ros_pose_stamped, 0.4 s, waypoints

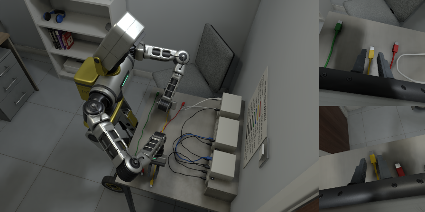R 339 -292 59, 2 -65 -76, -100 -2 0, 27. L 304 210 59, 2 71 -71, 100 -4 0, 27. Base. Camera 493 -754 1285, -16 59 -79, 96 28 1
right_pose: {position: {x: 0.3386, y: -0.2917, z: 0.0594}, orientation: {x: 0.670, y: -0.657, z: 0.248, w: 0.239}}
right_gripper: {position: 0.0267}
left_pose: {position: {x: 0.3043, y: 0.2101, z: 0.0585}, orientation: {x: -0.665, y: -0.641, z: -0.275, w: 0.268}}
left_gripper: {position: 0.0267}
base: {forward: 0.0000, left: 0.0000, turn_left: 0.000}

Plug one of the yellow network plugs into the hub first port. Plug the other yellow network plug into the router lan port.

right_pose: {position: {x: 0.3398, y: -0.3028, z: 0.0150}, orientation: {x: 0.676, y: -0.653, z: 0.247, w: 0.234}}
left_pose: {position: {x: 0.3090, y: 0.2227, z: 0.0143}, orientation: {x: -0.652, y: -0.654, z: -0.270, w: 0.273}}
left_gripper: {position: 0.0260}
